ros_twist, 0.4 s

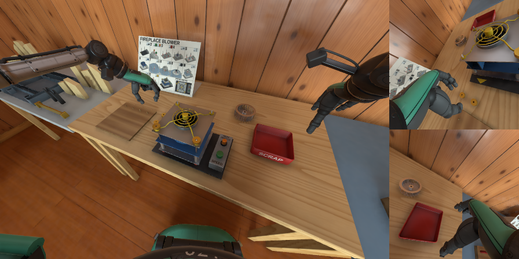R 441 -323 220, 0 0 -100, 82 -57 0, 96, tips 15 -12 123, 21 106 124, 4 106 125, -13 107 122, -28 104 102. L 593 239 153, 2 0 -100, -48 88 -1, 40, tips 14 -19 124, 24 -74 125, 6 -75 125, -10 -40 65, -22 -39 58. Base. Head 4 41. Camera 141 6 486, 66 5 -75, 7 -100 -1

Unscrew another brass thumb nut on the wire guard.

right_twist: {linear: {x: 0.000, y: 0.000, z: 0.000}, angular: {x: 0.00, y: 0.00, z: 0.00}}
right_gripper: {position: 0.096}
right_thumb: {thumb_x: 0.000, thumb_y: 0.000, thumb_z: 0.000}
right_index: {index_x: 0.000, index_y: 0.000, index_z: 0.000}
right_middle: {middle_x: 0.000, middle_y: 0.000, middle_z: 0.000}
right_ring: {ring_x: 0.000, ring_y: 0.000, ring_z: 0.000}
right_little: {little_x: 0.000, little_y: 0.000, little_z: 0.000}
left_twist: {linear: {x: -0.106, y: -0.049, z: 0.160}, angular: {x: 0.03, y: 0.02, z: -1.21}}
left_gripper: {position: 0.040}
left_thumb: {thumb_x: 0.000, thumb_y: 0.000, thumb_z: 0.000}
left_index: {index_x: 0.000, index_y: 0.000, index_z: 0.000}
left_middle: {middle_x: 0.000, middle_y: 0.000, middle_z: 0.000}
left_ring: {ring_x: 0.000, ring_y: 0.000, ring_z: 0.003}
left_little: {little_x: 0.000, little_y: 0.000, little_z: 0.004}
cmd_vel: {linear: {x: 0.000, y: 0.000}, angular: {z: 0.000}}
head: {pan: 0.00, tilt: 0.00}
